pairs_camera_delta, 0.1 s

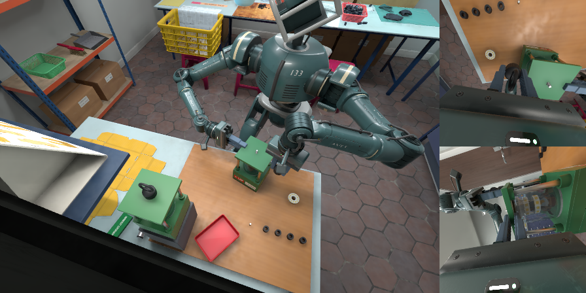R 92 -1 767, 81 47 -35, 1 59 81, 9. L 199 74 663, 2 58 81, -77 -51 39, 31. Base. Camera 816, -1 -59 -81

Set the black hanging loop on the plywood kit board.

R: position x=+0 y=-8 z=-11 rotation rx=+0.2 ry=-0.2 rz=+0.3 grip=-9 | L: position x=+12 y=+25 z=+5 rotation rx=+0.1 ry=+5.6 rz=+7.7 grip=-11 | base forward=+0 left=+0 turn_left=+0.0
